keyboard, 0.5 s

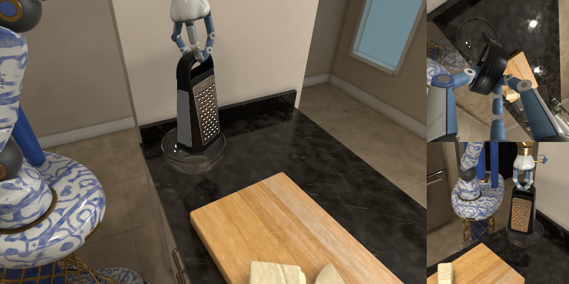R -34 265 685, 19 98 -2, 81 -17 -56, 19, tips 0 -42 146, 5 2 145, -5 2 145. Camera 650, -1 61 79, 100 1 0

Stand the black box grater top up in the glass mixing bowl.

> a9 f2 w19 z11
